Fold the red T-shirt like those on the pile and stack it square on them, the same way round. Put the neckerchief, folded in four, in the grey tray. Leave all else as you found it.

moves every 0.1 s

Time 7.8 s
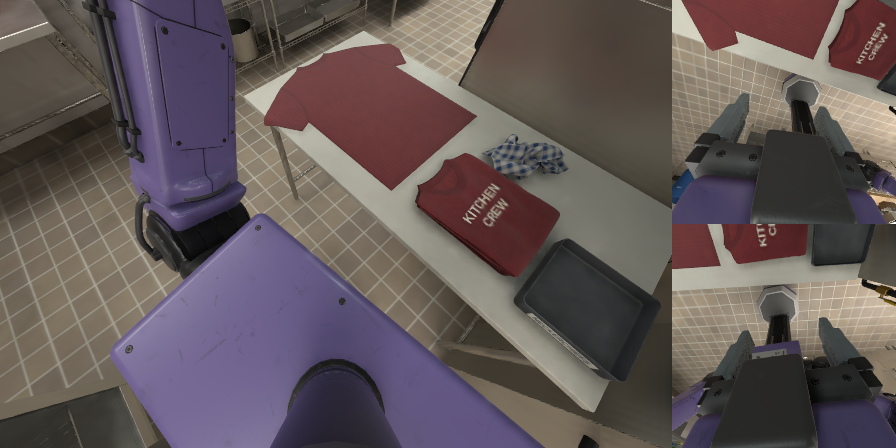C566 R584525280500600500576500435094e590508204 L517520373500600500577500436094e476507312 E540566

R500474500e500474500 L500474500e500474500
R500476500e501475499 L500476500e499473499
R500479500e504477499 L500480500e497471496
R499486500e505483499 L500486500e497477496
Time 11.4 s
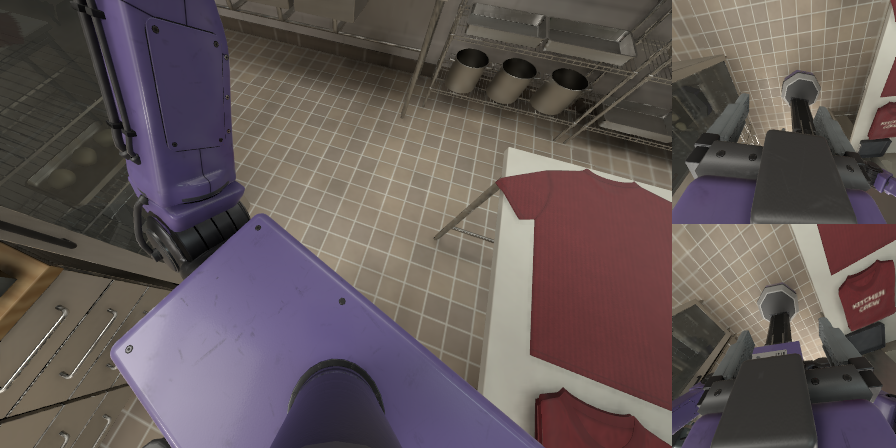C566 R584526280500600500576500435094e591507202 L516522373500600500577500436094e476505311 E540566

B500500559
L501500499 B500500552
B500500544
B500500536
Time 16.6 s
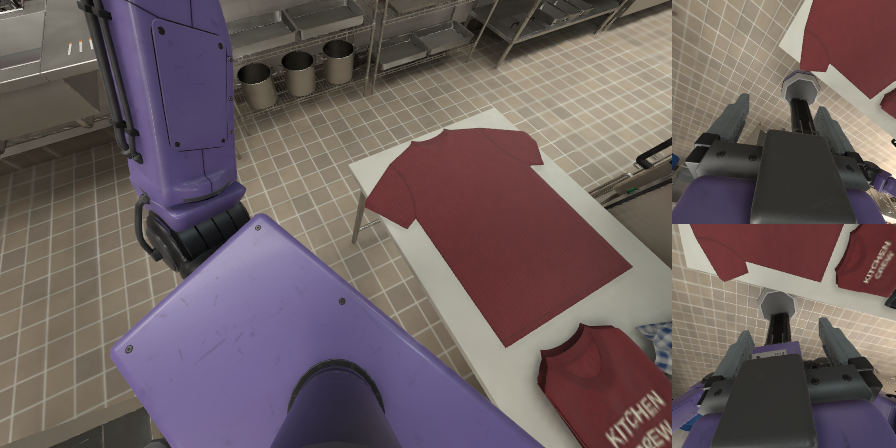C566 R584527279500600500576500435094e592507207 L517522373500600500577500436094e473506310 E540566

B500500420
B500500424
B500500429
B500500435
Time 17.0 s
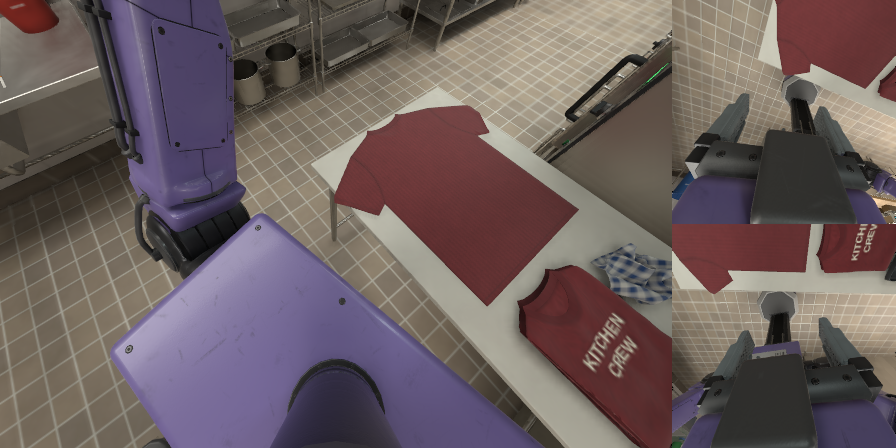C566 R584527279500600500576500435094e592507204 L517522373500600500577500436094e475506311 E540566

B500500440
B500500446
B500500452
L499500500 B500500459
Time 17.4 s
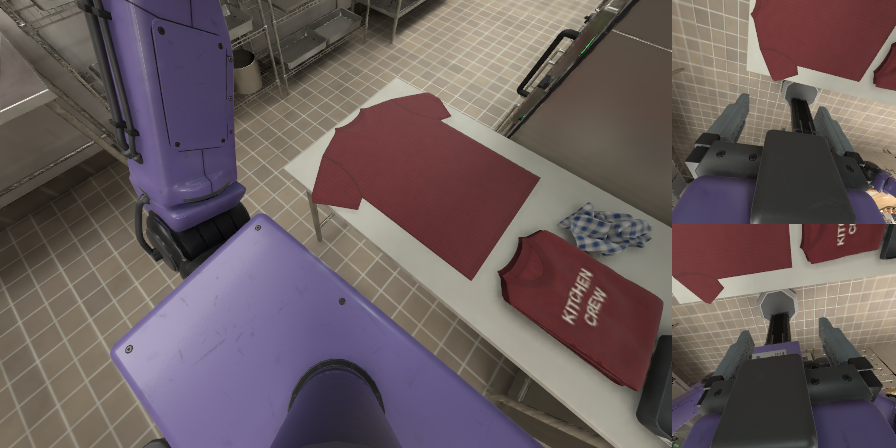C566 R584527279500600500576500435094e592507204 L517522373500600500577500436094e475506311 E540566

R499500501 L498500500 B500500466
B500500473
L498500501 B500500481
B500500489
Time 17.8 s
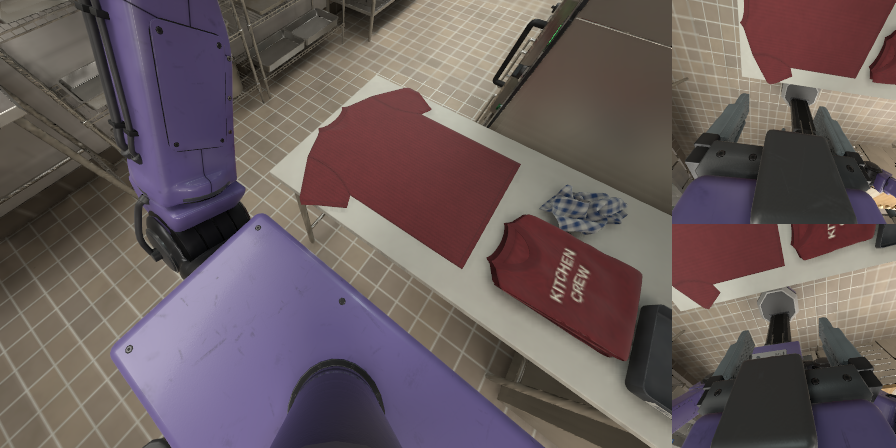C566 R584527280500600500576500435094e592507204 L517522373500600500577500436094e475505311 E540566

R499499501 L498500501
hold
hold
R500500500
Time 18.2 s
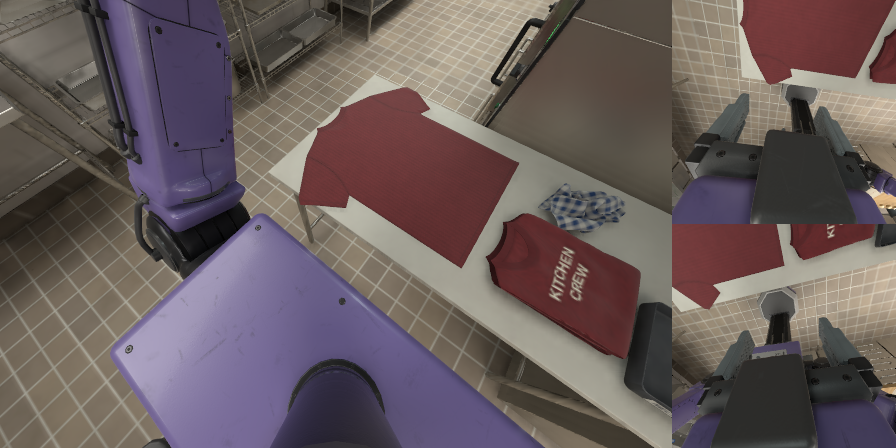C566 R584526280500600500576500435094e592507204 L517522373500600500577500436094e475505311 E540566

hold
hold
E496498
E476489
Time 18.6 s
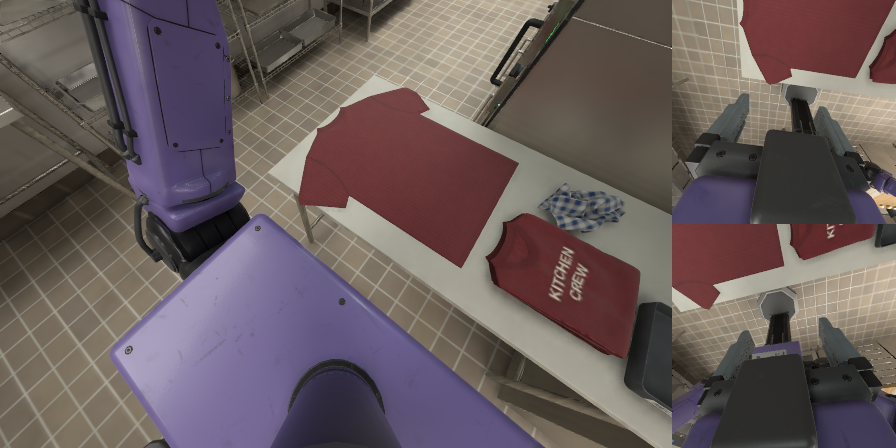C566 R584526280500600500576500436094e592507204 L516522373500600500577500436094e475505311 E540566

E445476
E413462
E394454
E397455
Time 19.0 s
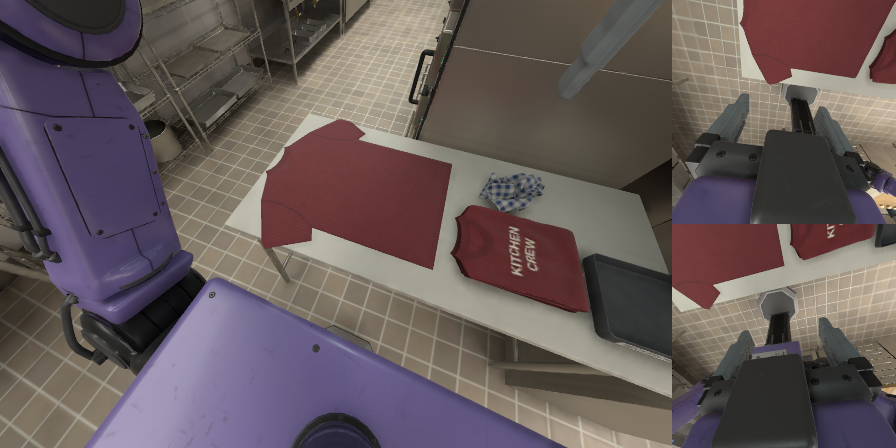C558 R564529302500600500594500465094e597510233 L469524367500600500594500465094e451508295 E520558

E421465
hold
hold
hold
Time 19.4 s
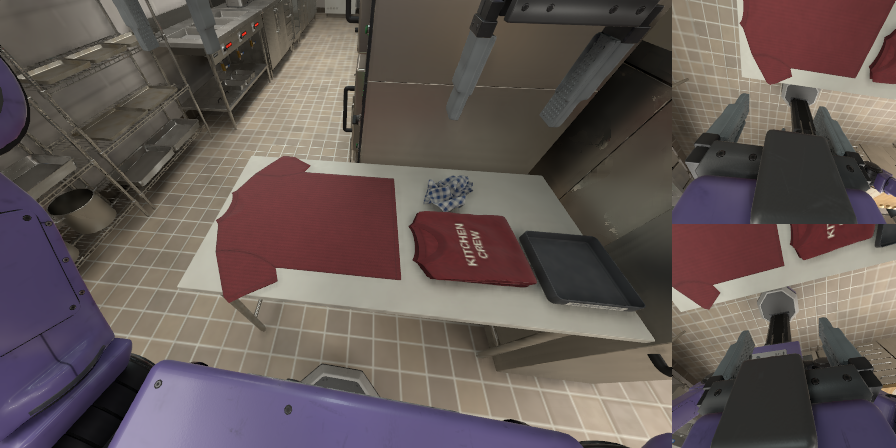C552 R548531312500600500599500485094e594511252 L442526356500600500599500486094e439510281 E508552

hold
hold
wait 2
R500510503500496500460 L498511497500504500460
R500522507500491500460 L495524494500508500460
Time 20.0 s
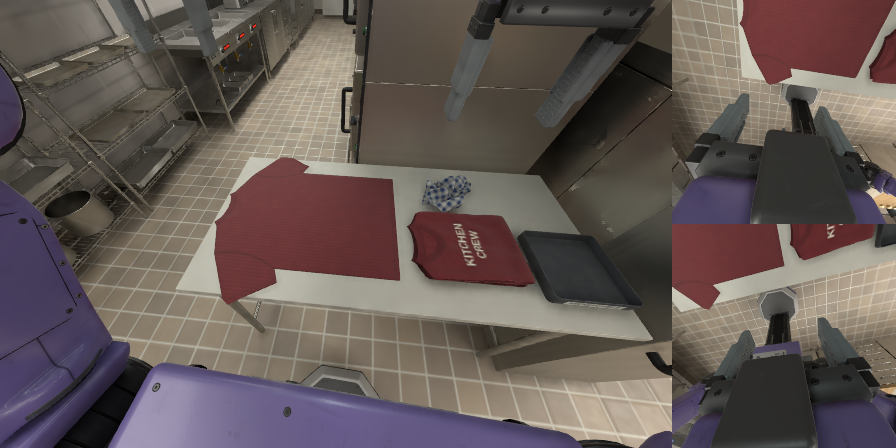C552 R548531313500600500599500486077e594512252 L441527355500600500599500485083e438509280 E508552

R501537512500485500474 L492541489500513500468
R501546515500482500500e523527524 L490551487500517500500
R501548516500481500500 L490553486500518500500
R501545515500482500500 L492549487500517500500e487493476
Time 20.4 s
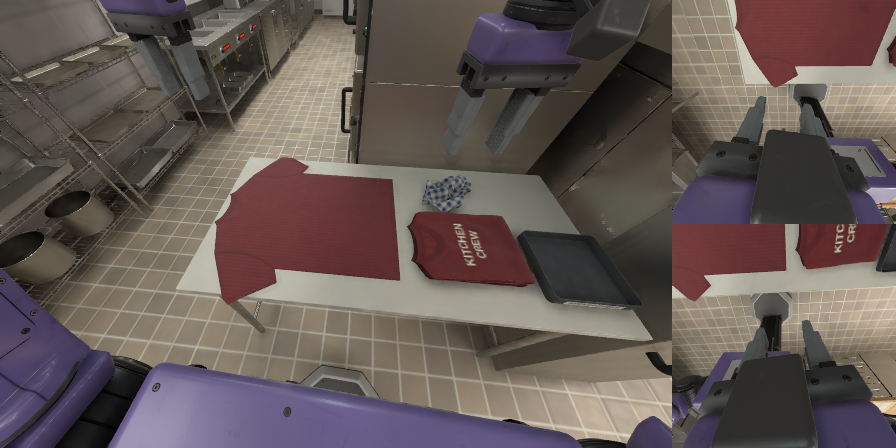C552 R548544317500600500600500503051e601520260 L438540352500600500596500471051e433505270 E508552

R501542514500483500500 L493547488500516500500e524492481
R501545513500482500500 L492549487500517500500e550493485
R502550513500480500500 L490552485501518500500e557496489
R503553514500479501500 L490554485501520500500e540500493
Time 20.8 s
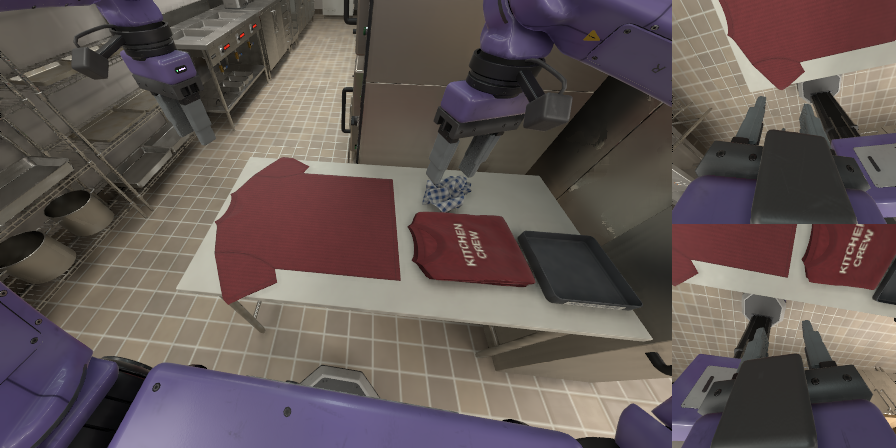C552 R549561322500600500596500527051e607529266 L435560347500600500586500450051e445502264 E508552

R502553514500478501500 L490555485501520500500e523501496
R499552513501478500500 L489556485500521500500e511501498
R498552512501478500500 L488556485500521500500
R499552510501478500500 L490555484500521500500
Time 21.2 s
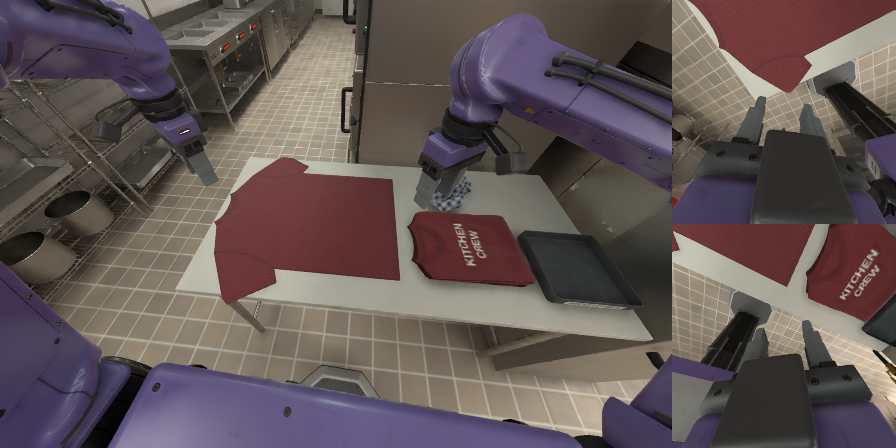C552 R549580327500600500586500552051e611542272 L431579342500600500572500430051e450503263 E508552

R500552509500478500500e507536513 L492554484500521501500
R501552508500478500500e506537512 L493552484500521501500
R501551508500478500500e505537510 L492551484500521501500
R500549508500478500500e504536508 L491550484500522500500
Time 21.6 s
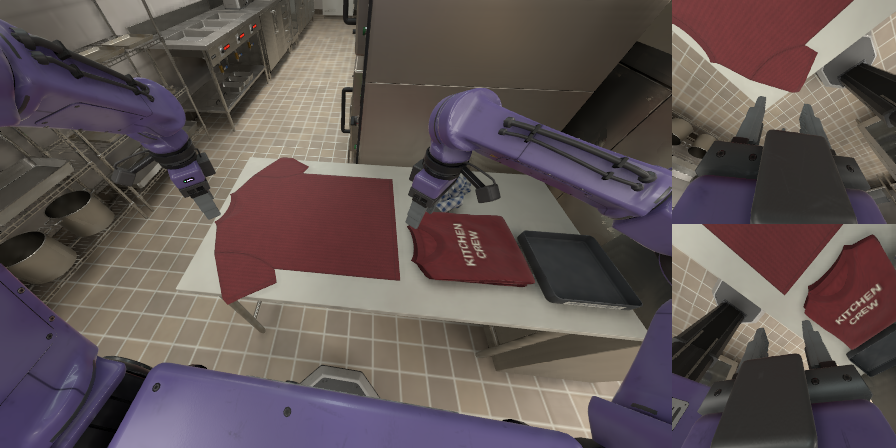C552 R549598330500600500569500573051e612554277 L428598336500600500552500415051e445503265 E508552

R499548507500478500500 L491549484500522500500
R499547506500478500500 L491548483500522500500
R499547506500479500500 L491547483500522500500
R500547506501479500500e500532503 L492546484500522500500e485504510
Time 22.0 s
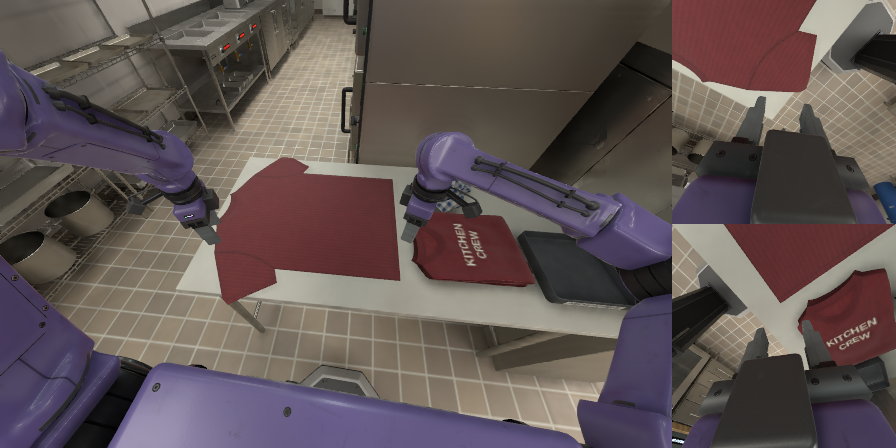C552 R549613332500600499550500587051e613565279 L426613331500600500531500405051e438504269 E508552

R500548505501478500500e499533502 L493547485500522500500e481511521
R500549504501478500500 L494548486500522500500
R500550503500479500500 L495550487500521500500
R499552502500482500500e497533499 L496552489500518500500
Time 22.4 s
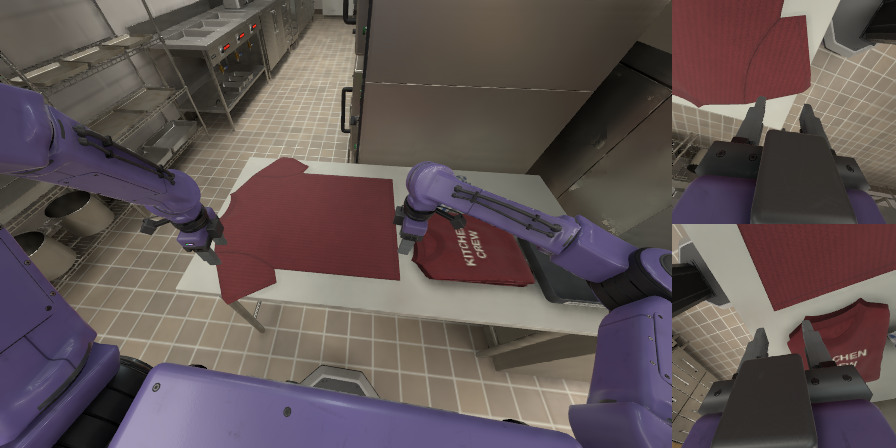C552 R548632334500600500523500597051e612576280 L423632326500600500502500400051e431509278 E508552

R499554501500486500500 L497553491500513500500
R500553500 L499552493
R501549500 L500548494501503500500
R500539500e496521498 L500539496
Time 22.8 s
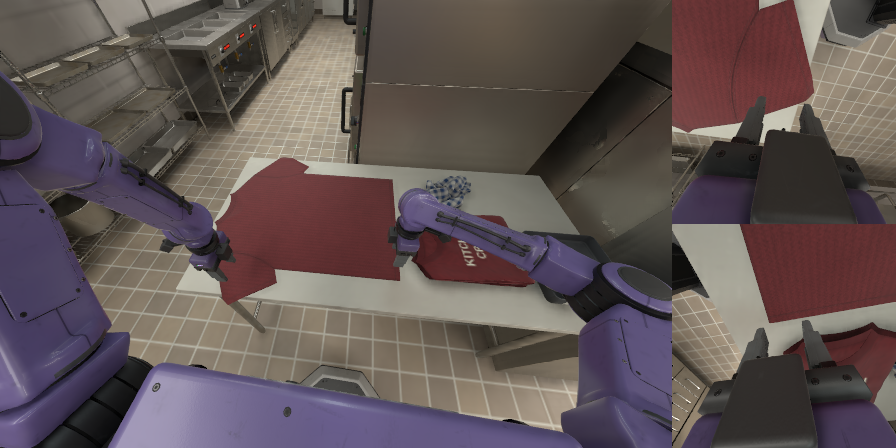C552 R549650334500600500511500599051e611586279 L422650323500600499490499401051e427518290 E508552

R500529499 L500529497
R500516499
L500506499
hold
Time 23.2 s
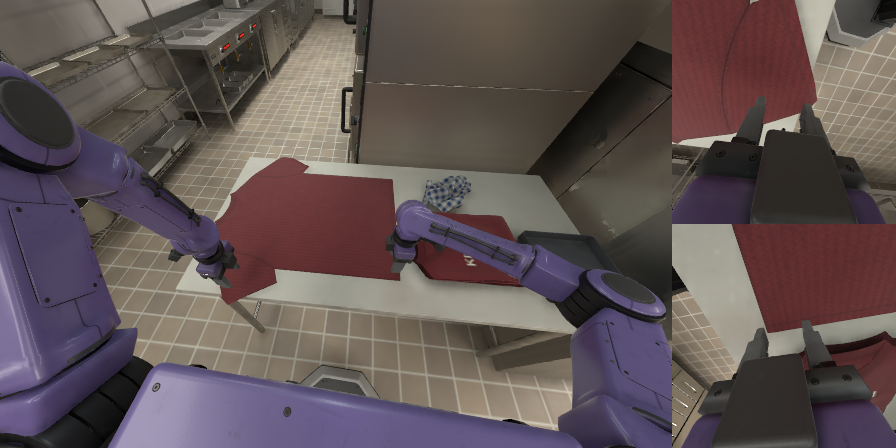C552 R548658334500600500511500599051e611590279 L422658322500600500490500401051e426523295 E508552

hold
hold
R500507500 L500508500
R500514500 L500515499
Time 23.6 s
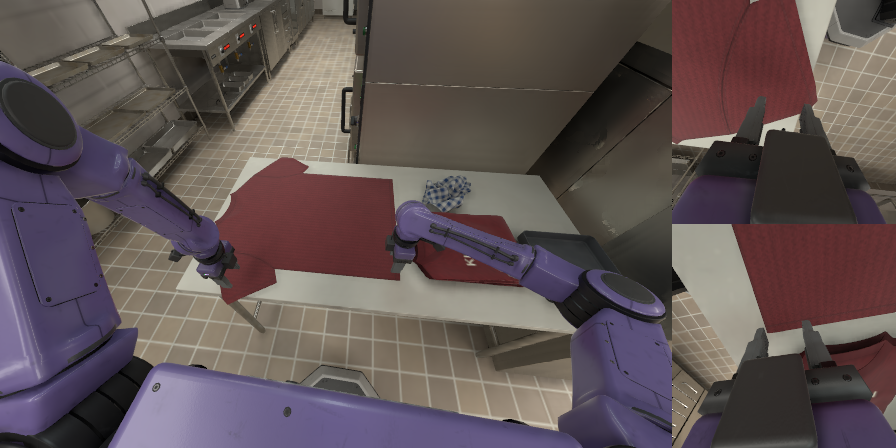C552 R549659334500600500511500599051e610591279 L422659322500600500490500401051e426524296 E508552

R501521500 L500521499
R501522501 L500521500500500501500
R501522501 L500521500
R501520500 L500520500
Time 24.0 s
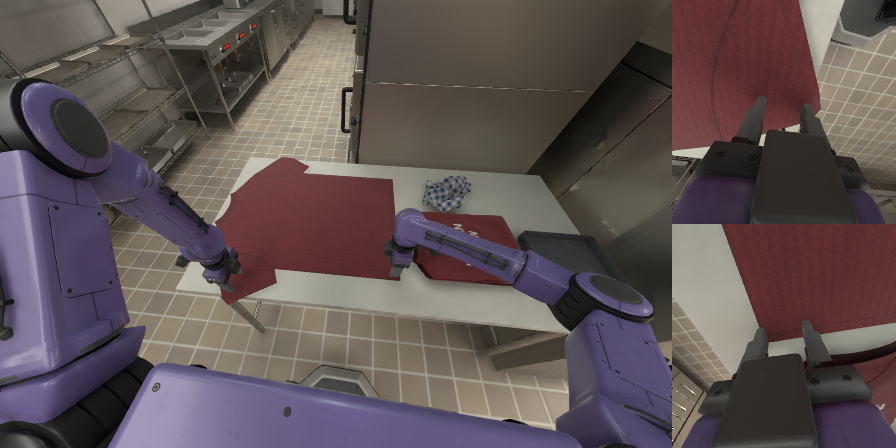C552 R549665334500600500511500599051e609593279 L422665322500600500489500401051e426529300 E508552

R501514499e498509498 L499514500500500500500
hold
hold
R500500500
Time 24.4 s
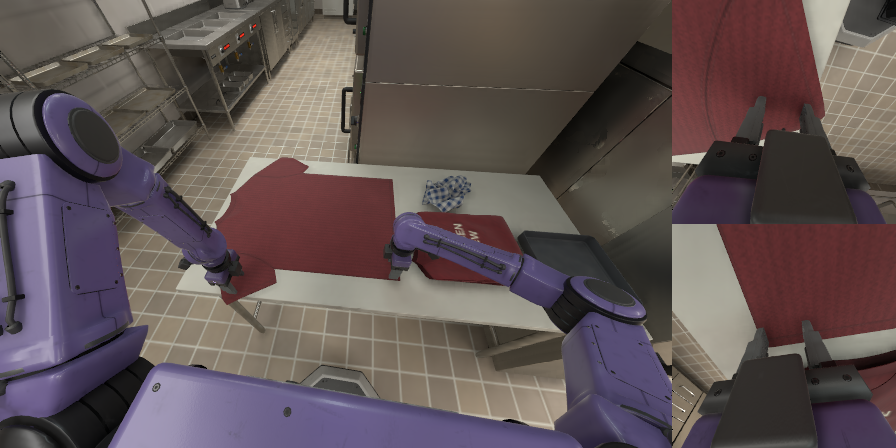C552 R549669334500600500511500599051e609595278 L422669322500600500489500401051e426532303 E508552

hold
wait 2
R500501500 L500501500
L500502500
R500502500 L501503500
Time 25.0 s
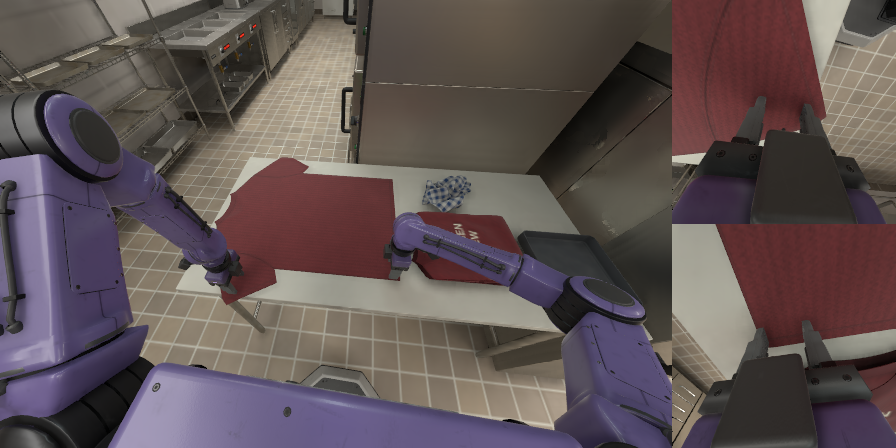C552 R549669334500600500511500599051e609596278 L422669322500600500489500401051e426533303 E508552

L500503500
R500502500 L500503500
hold
R500502500
hold
R500502500
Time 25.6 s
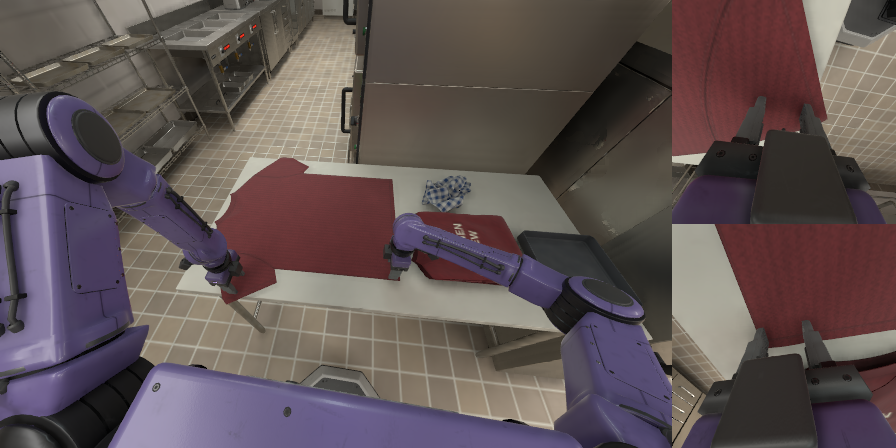C552 R549670334500600500511500599051e609596279 L422670323500600500489500401051e426533303 E508552

R500502500
hold
R500503500
hold
hold
R500502500
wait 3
R500502500500500501497 L500502500500500500497
R500503500500500501508
R500503500499500500497 L500503500500500500497
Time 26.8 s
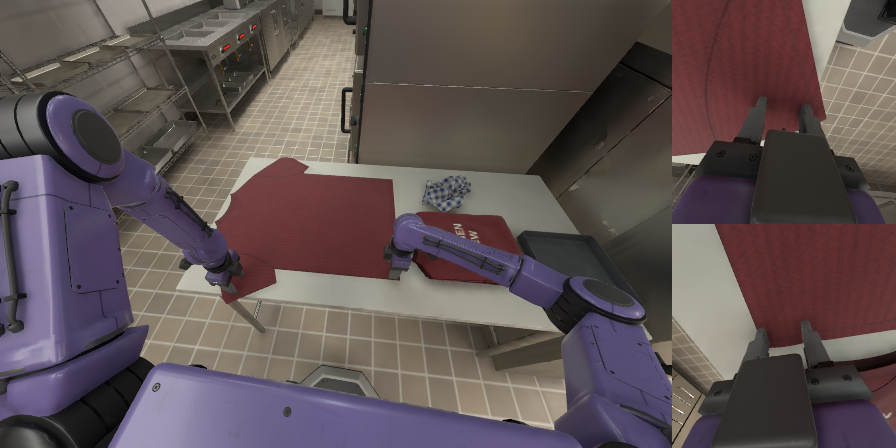C552 R549670334500600501511499599048e609596278 L422670323500600500489500401048e426533303 E508552

hold
R500502500499500500497 L500502500499500500497
hold
R500503500500500500497 L500503500500500500497
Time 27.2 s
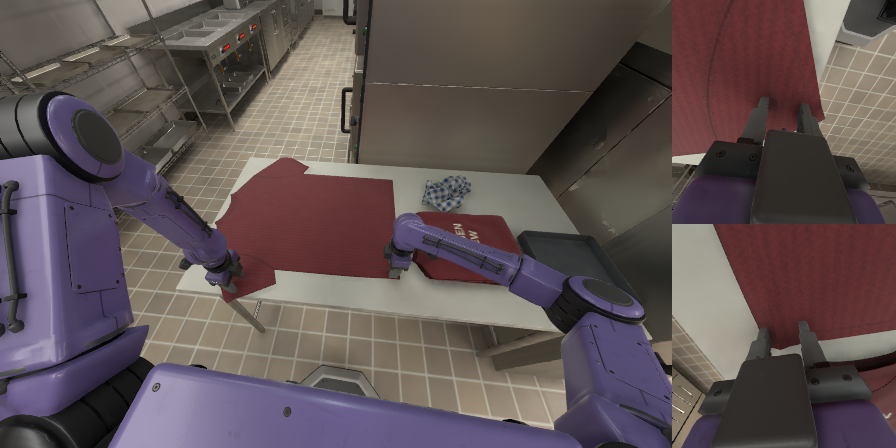C552 R549670334500600500511500599042e609596278 L422670322500600500489500401043e426533303 E508552

hold
R500503500500500500497 L500502500500500500497
hold
R500503500499500500497 L500503500499500500497
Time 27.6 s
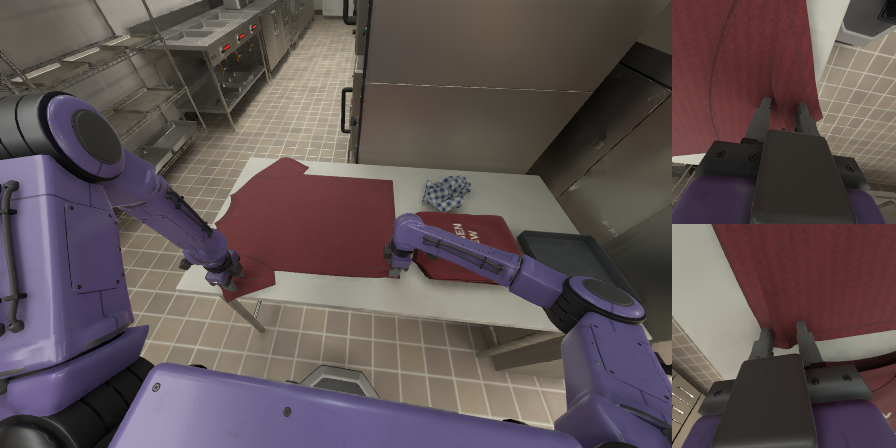C552 R549670335500600501510499599037e609596279 L422670323500600500489500401037e426533303 E508552

hold
R500503500499500500497 L500502500500500500497
hold
R500503500500500500497 L500503500500500500497
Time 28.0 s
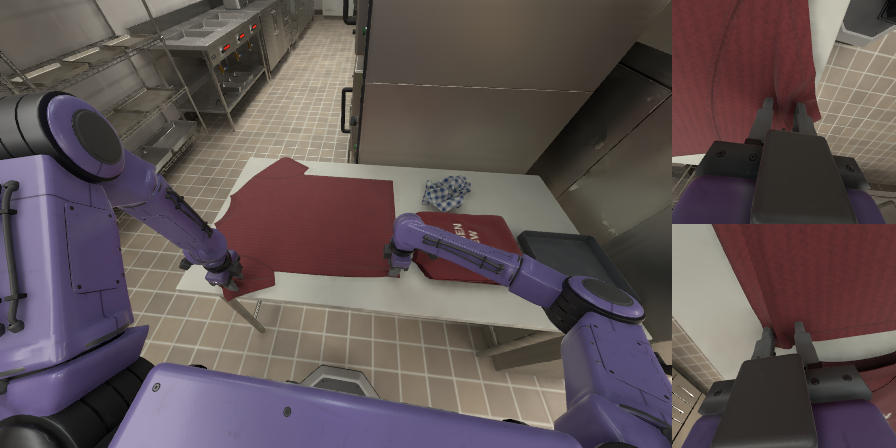C552 R549670334500600500510500599031e608596279 L422670322500600500489500401032e426533303 E508552

hold
R500503499500500500497 L500502500500500500497
hold
R500503500499500500497 L500503500500500500497
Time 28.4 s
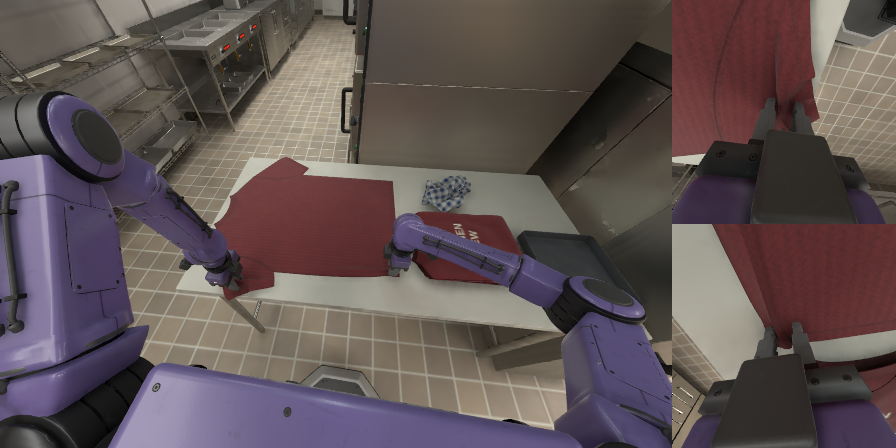C552 R549670334500600501510499599026e609596279 L422670322500600500489500401026e426533303 E508552

hold
R500503500499500500497 L500502500499500500497
hold
R500503500500500500497 L499503501500500500497
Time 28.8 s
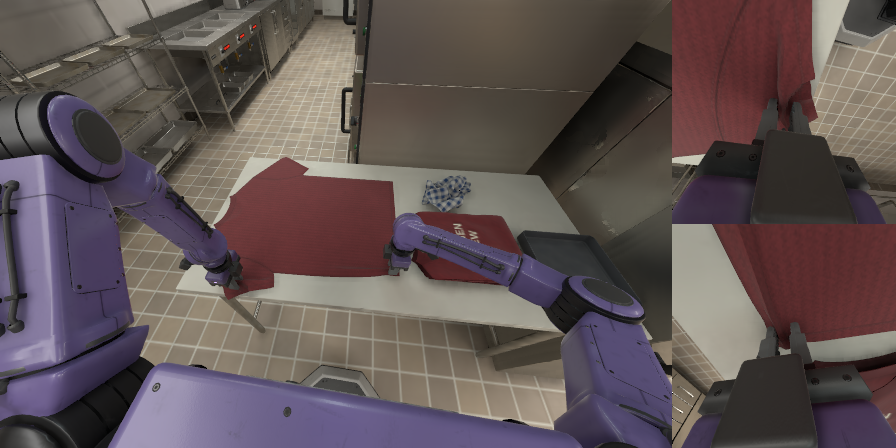C552 R549670334500600500510500599020e608596279 L422670322500600500489500401021e426533303 E508552

hold
R500503499500500500497 L500503500500500500497
hold
R500503500499500500497 L500502500499500500497
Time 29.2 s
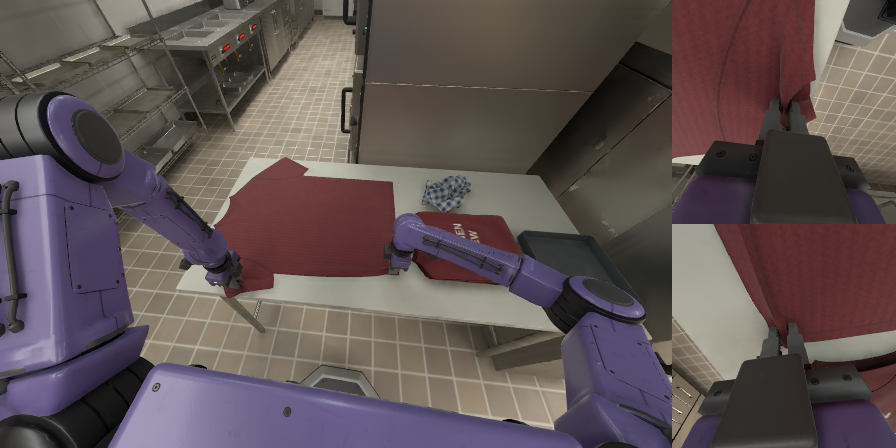C552 R549670334500600501510499599015e609596279 L422670322500600500489500401015e426533303 E508552

hold
R500503500499500500497 L499503500500500500497
hold
R500503500500500500497 L500503500500500500497
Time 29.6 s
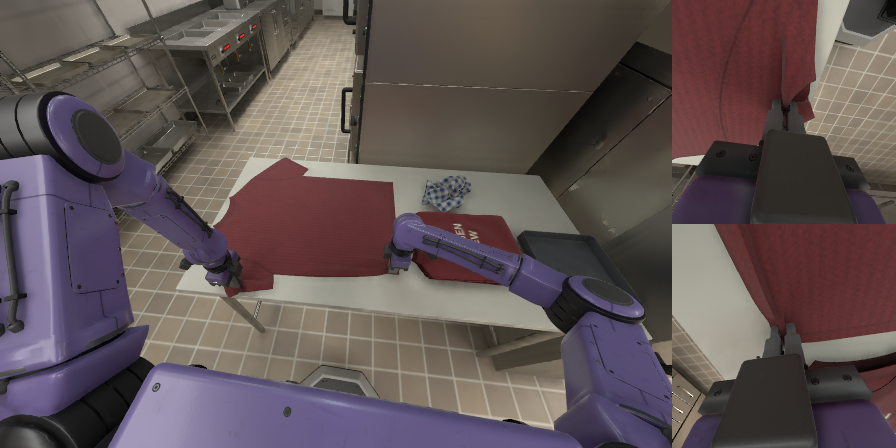C552 R549670334500600500510500600009e608596279 L422670322500600500489500401010e426533303 E508552

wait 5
R501502500
hold
R501503500 L500502500
hold
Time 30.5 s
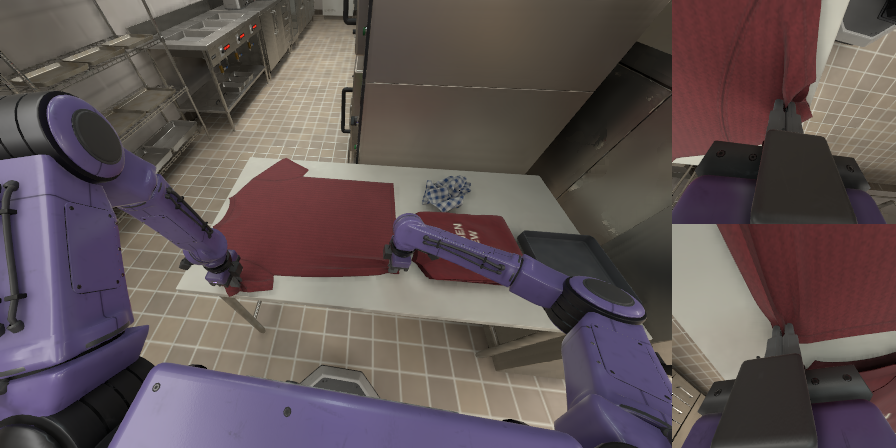C552 R549670334500600501510499600005e609596279 L422670322500600500489500401005e426533303 E508552

hold
hold
L500503501
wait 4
L500502500
hold
hold
R500500497499501500497 L499500498500499500497
R500497494 L499497495
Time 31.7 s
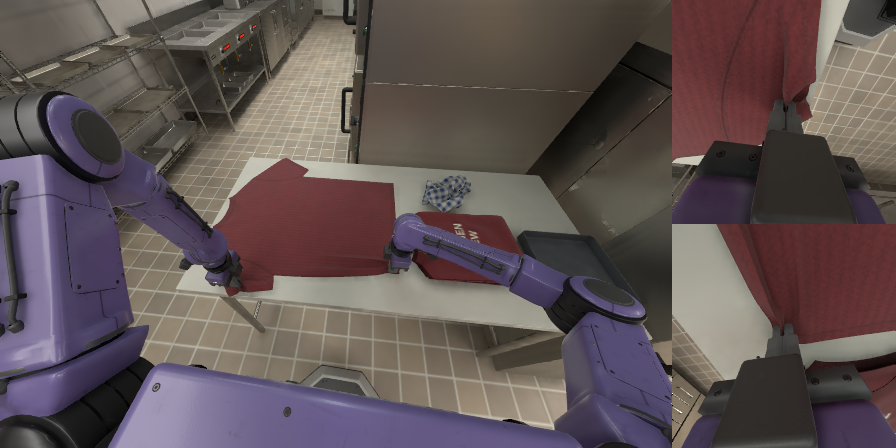C552 R549670334500600500510500599004e609596278 L422669322500600500489500401005e426533303 E508552

R500495490 L499495490
R499494487499501500504 L499495486
R499495484 L498496483
R499497483 L498498482
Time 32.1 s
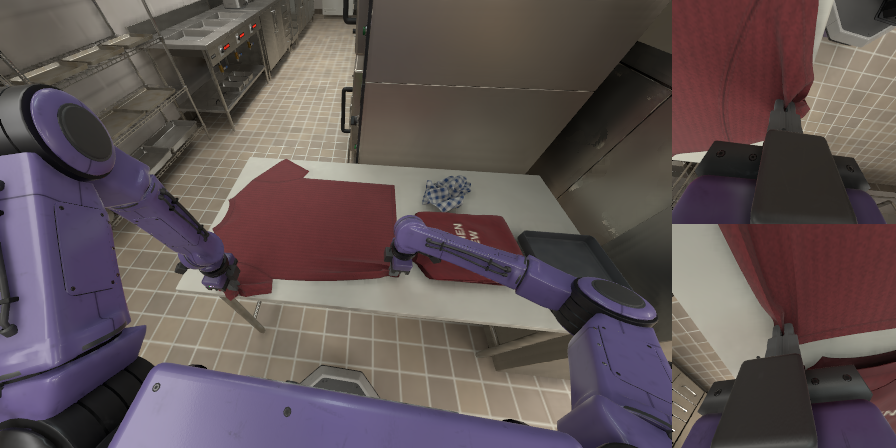C552 R549668330500600499511501599004e611594277 L422668318500600500490500401004e425531301 E508552

R498499483 L498499483500500500504
R498500483e506502493 L498500482
R498501482 L498500482
R498500481 L497500481
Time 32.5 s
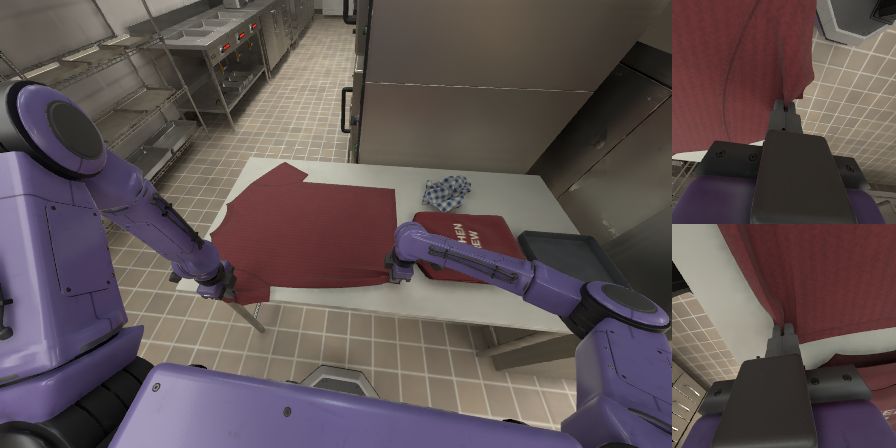C552 R548668324500600499511501599004e613594274 L421668312500600500490500401004e424530300 E508552

R498500480 L498500480
R499500480 L498500480
R498500479 L498500479
R498500479 L498500479
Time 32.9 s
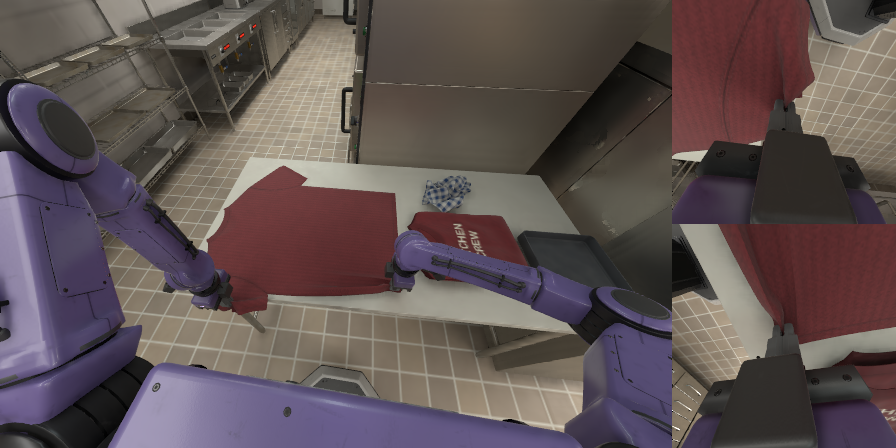C552 R547668317500600499511501599004e616594272 L420668305500600500490500401004e423529299 E508552

R498500479e506502492 L498500480
R498501481 L498500481
R498501484 L498500484
R499500488 L499500488
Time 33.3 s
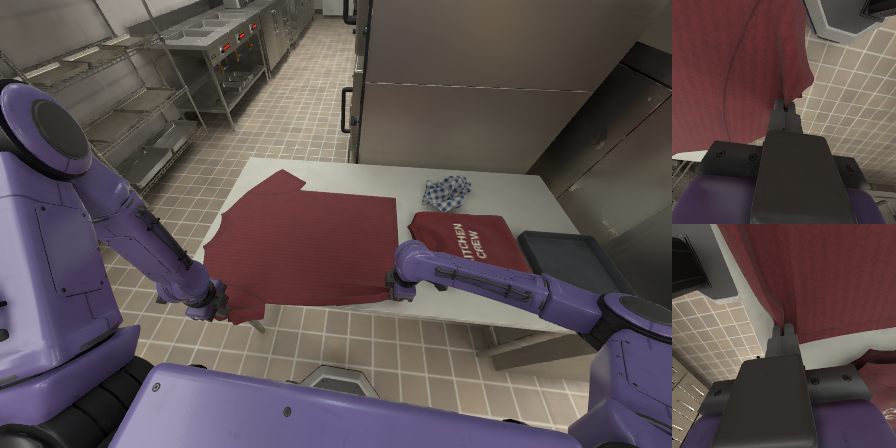C552 R547668310500600499511501599004e617594270 L420668299500600500490500401004e422529299 E508552

L499500493
hold
hold
R500500500 L500500500
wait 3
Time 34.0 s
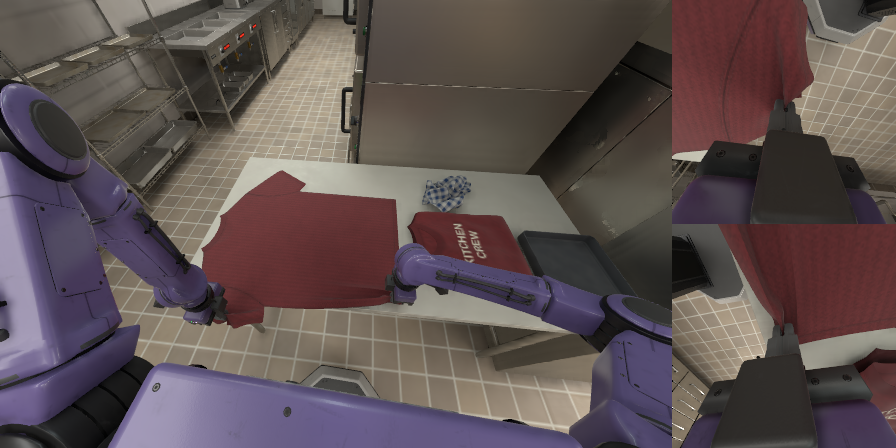C552 R546668309500600499511501599004e618594269 L420668297500600500490500401004e422529299 E508552

R500499501499500500500 L500493502499500500500
R500497501498499500500 L500486505498500500500
R500495503496499500500 L501476509497500500500
R500494504494499500500 L502471512497501500500
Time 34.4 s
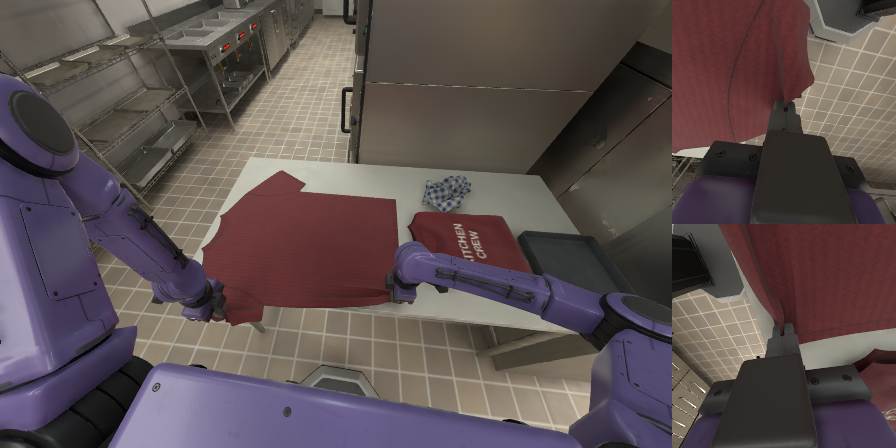C552 R546667309500600497511503599004e618593270 L420664298500600498490498401004e423525296 E508552

R500494505493500501500 L502468515497501500500
R501494505492500501500 L502469517497501500500
R501493506493500501500 L502470520496500500500
R501492507493500500500 L503471522496500500500
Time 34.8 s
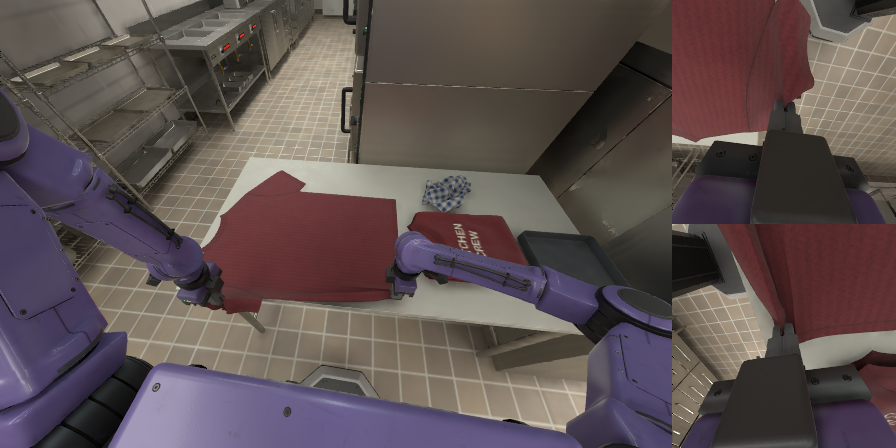C552 R547665311499599489510511599004e616592273 L420654303500600495489495401004e425516287 E508552

R501492507493500500500 L503472525e510487486
R501493508492500501500 L503474526497500500500e510490489
R501494508492500501500 L503477528497500500500
R501495509493500501500 L504481530496500500500
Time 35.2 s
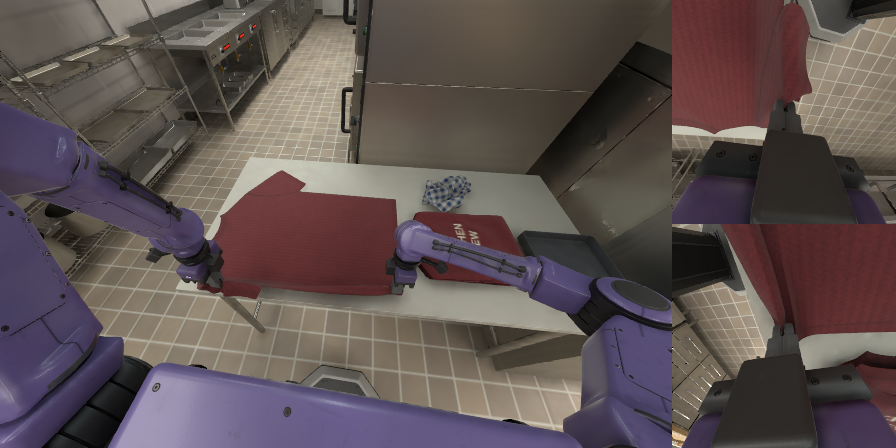C552 R547663313498598481510519598004e614591276 L421645311499600491489491401004e428513283 E508552

R501496509493500501500 L503485532
R500497510493500501500 L503487534497500500500
R501498510493500501500e489503509 L503490535497500501500
R501498510493500500500 L504491536497500501500
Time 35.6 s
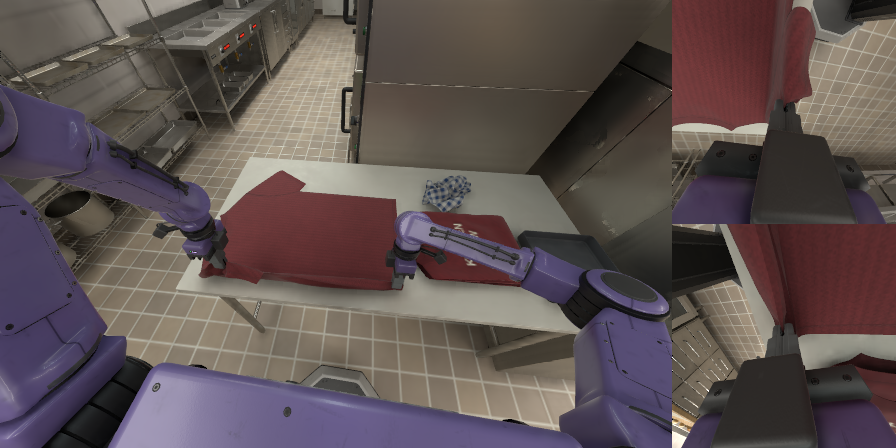C552 R547661317497596471510529595004e611590279 L423638324499599487490487401004e429514285 E508552

R501498509493500500500 L504494536497500501500
R501499510493500501500 L504497536497500500500
R501500510493500501500 L503502536497500500500
R501501510493500501500 L504505536497500500500
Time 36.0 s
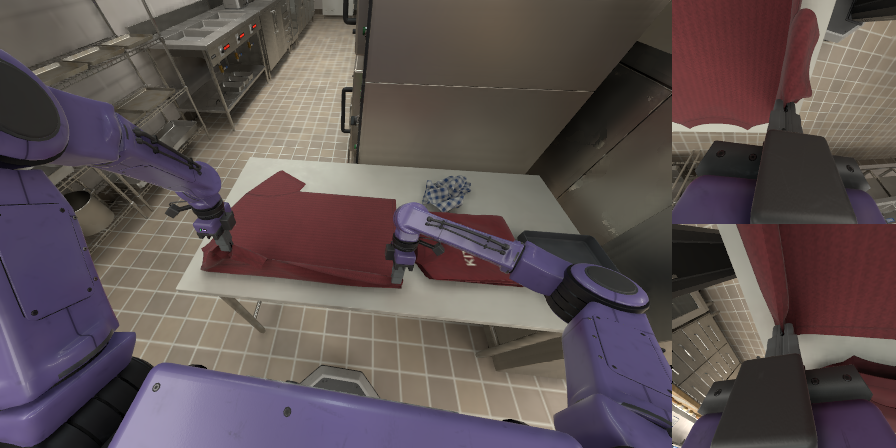C552 R547661320496593463510537593004e607590282 L424637337498599483490483402004e431519292 E508552

R501502510493500501500 L504508536
R501503509493500501500 L504511535498500500500
R501505508493500501500 L503513533497500500500
R501505508493500500500 L503515531497500500500
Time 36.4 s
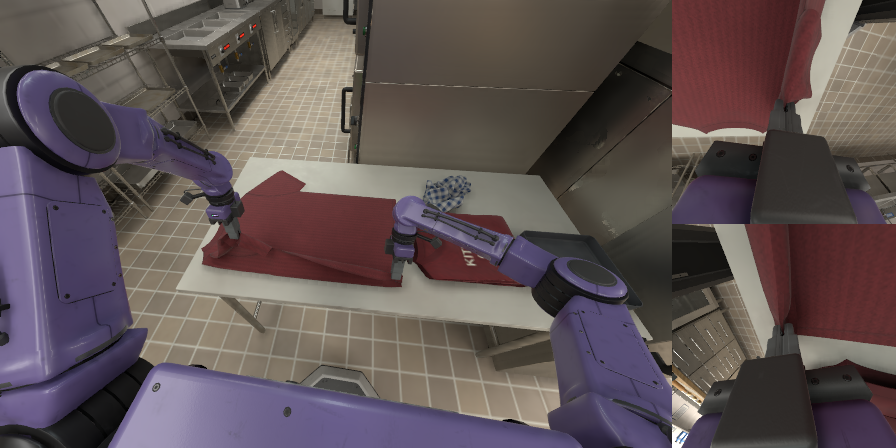C552 R548661323495590457509544590004e602591285 L425640347498598480490480403004e431528300 E508552

R501506508492499500500 L503518530497500500500
R501506507492500500500 L503522529498500500500
R501507507492500501500 L503526527497500500500
R501506506493500501500 L503528525497500501500
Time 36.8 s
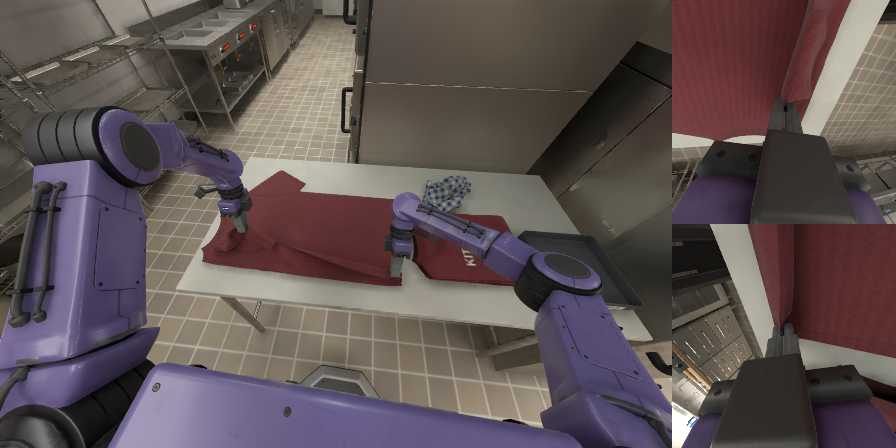C552 R548664326495585448509553585004e596592288 L426648359498597476490476404004e432540308 E508552

R500505505492500501500 L503530521497500501500
R500503504492500501500 L502530519497500501500
R500502503491500501500 L501530515497500500500
R500501503492500501500 L501528513497500500500
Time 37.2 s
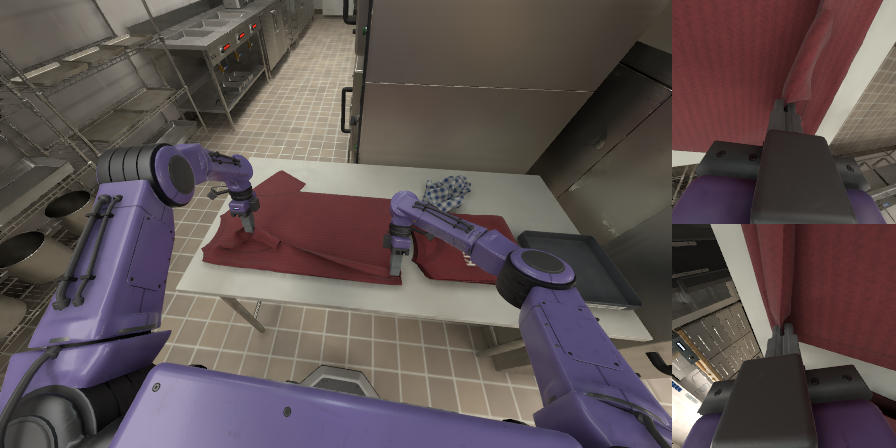C552 R548665328494579440508561579004e589594291 L427658366497596471490471405004e433556314 E508552

R500500502493500501500 L501523509
R500500501495500500500 L501518506498500500500
L501510503
hold
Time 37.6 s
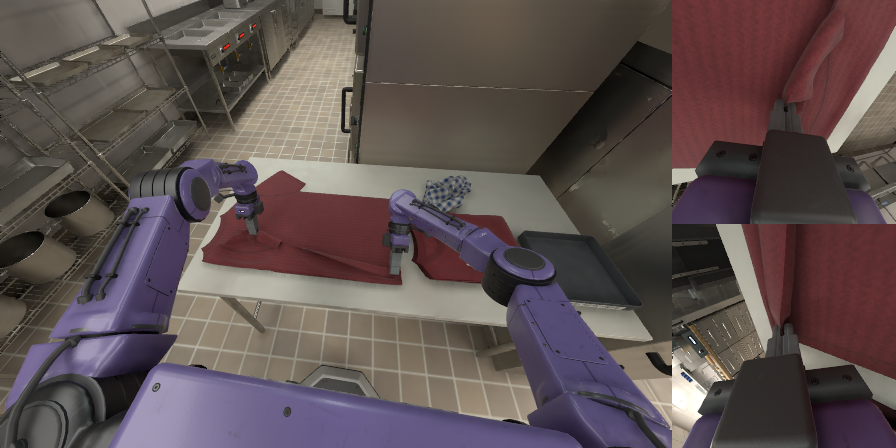C552 R548665329493575434508566575004e583594293 L427665369497595469490469406004e434567316 E508552

hold
hold
hold
hold
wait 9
